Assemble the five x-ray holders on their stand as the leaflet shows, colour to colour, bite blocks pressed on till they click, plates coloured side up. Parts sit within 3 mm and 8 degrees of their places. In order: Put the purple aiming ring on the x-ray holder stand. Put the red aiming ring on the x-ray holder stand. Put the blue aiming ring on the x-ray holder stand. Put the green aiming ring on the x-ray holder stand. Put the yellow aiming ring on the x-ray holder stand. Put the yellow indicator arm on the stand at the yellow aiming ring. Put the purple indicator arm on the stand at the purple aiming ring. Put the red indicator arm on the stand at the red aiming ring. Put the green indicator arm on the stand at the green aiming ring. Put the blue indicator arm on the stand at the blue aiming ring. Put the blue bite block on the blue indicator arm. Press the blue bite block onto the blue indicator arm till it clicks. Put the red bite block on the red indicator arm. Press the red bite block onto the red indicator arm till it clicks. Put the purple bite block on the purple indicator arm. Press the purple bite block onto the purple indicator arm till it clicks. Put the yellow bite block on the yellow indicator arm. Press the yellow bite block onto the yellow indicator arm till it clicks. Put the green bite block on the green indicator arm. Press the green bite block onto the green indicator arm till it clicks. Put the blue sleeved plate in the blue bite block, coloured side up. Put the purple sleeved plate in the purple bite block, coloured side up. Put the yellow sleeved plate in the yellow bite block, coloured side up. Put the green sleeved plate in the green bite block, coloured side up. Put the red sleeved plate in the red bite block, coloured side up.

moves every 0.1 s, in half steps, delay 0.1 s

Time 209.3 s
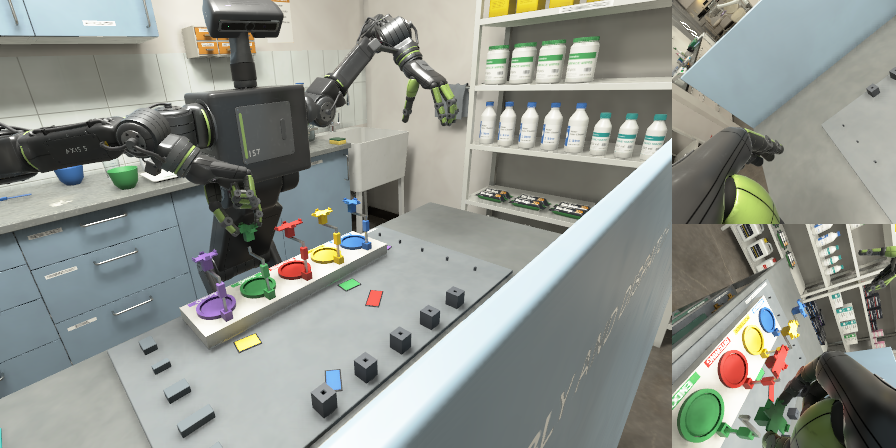C523 R454562401535587466574497567018t516524624i515570625m507545563r490542556l478542551e348525410 L552529478500600500433500574096t515512623i521394624m504394625r487393622l472396602e535474574

R497508500
R497508500499500498500
R498508501
R500508503
R501508502
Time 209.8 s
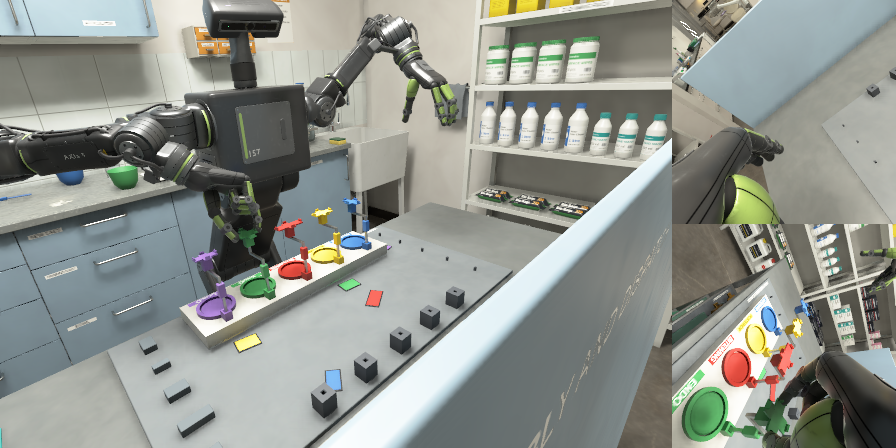C523 R454565401536587466574496568018t516524624i515570625m507545563r490542556l478542551e347525410 L552529478500600500433500574096t515512623i521394624m504394625r487393622l472396602e535474574

R501510502
R501510502
R500508503
R500504503
R498500501
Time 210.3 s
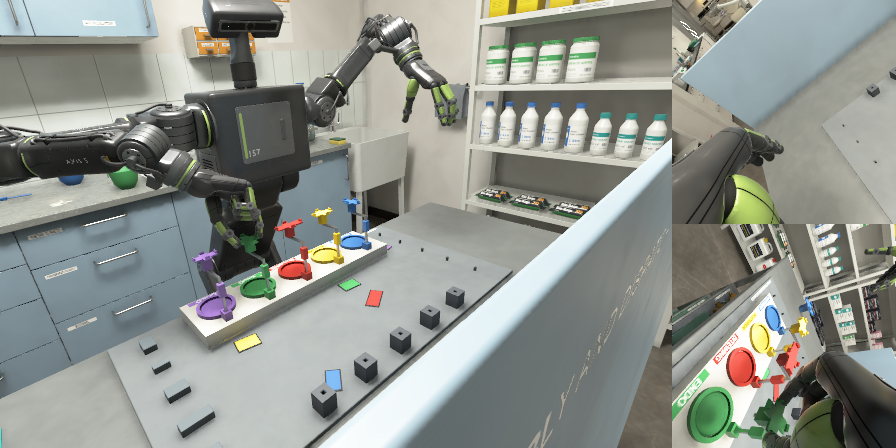C523 R454568401536587466574496568018t516524624i515570625m507545563r490542556l478542551e347526410 L552529478500600500433500574096t515512623i521394624m504394625r487393622l472396602e535474574

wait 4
Rt501507499i501493499
Rt501500500i500499500
Rt500498500i500502500
Rt500496500i500504500
Rt500496500i500504500
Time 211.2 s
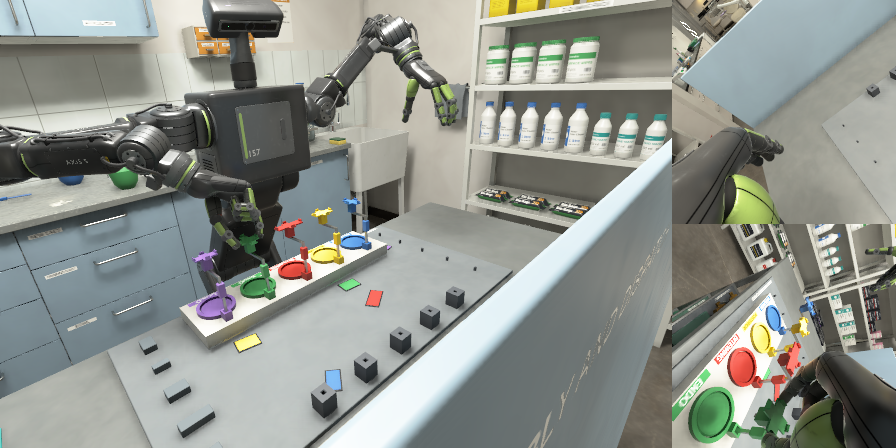C523 R454568401536587466574496568022t516522625i515573625m507545563r490542556l478542551e347526410 L552529478500600500433500574096t515512623i521394624m504394625r487393622l472396602e535474574

Rt500496500m500500501r500500501l500500501
Rm500499505r500500503l501498503
Rm500498507r500499503l501497504
Rm500499507r500498507l501497504
Rt499500500m500500506r500499505
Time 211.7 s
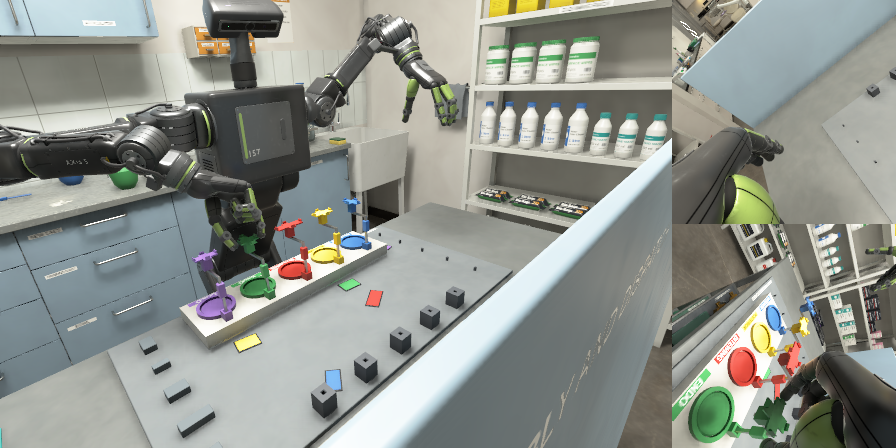C523 R454568401536587466574496568026t516518625i515575625m507543570r490541561l479539555e347526410 L552529478500600500433500574096t515512623i521394624m504394625r487393622l472396602e535474574

R501496502
R501492502r500500502l501500502
R500486503498500501500r500500502
R498478504496504505500r500500502
R498478504496504505500l500501501
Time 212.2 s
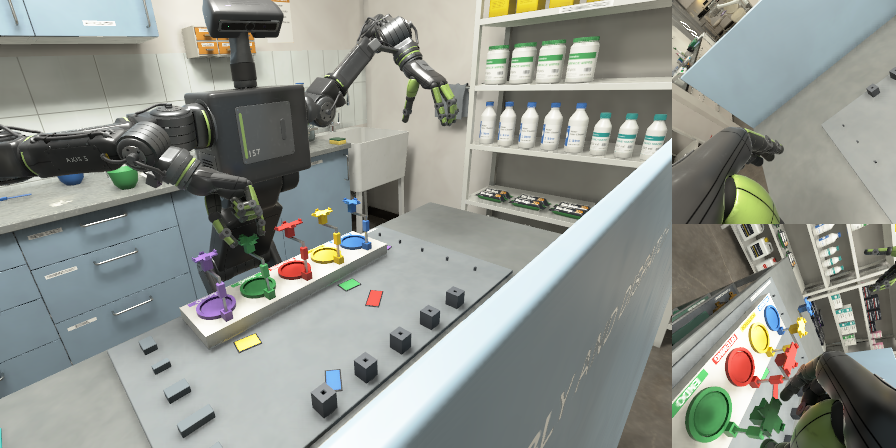C523 R454565401534587465574498567027t515518625i515575625m507543574r490540565l479538558e348525410 L552529478500600500433500574096t515512623i521394624m504394625r487393622l472396602e535474574

R498488501497502502500
Rl500501501
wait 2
R500498503t500506500i500496500
R498498504
R496500505t500505500i500496500
